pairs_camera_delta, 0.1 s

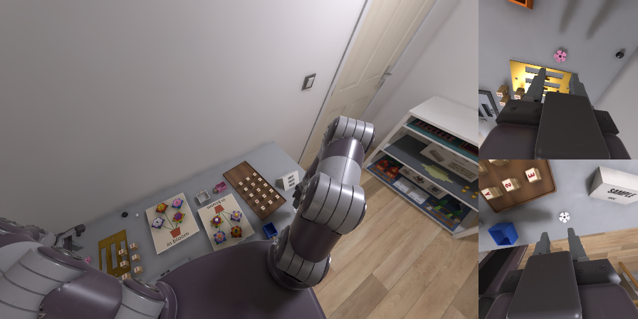R 285 207 813, 0 65 76, 86 -39 33, 38. L -649 385 693, 0 64 76, -54 -64 54, 48. Base. Head -17 50. Camera 866, 0 -64 -76

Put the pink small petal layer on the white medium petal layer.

R: position x=+0 y=+0 z=+0 | L: position x=-10 y=+20 z=+17 rotation rx=-0.1 ry=-3.9 rz=-3.9 | base forward=+0 left=+0 turn_left=+0.0 | head pan=+0.1 tilt=+0.0
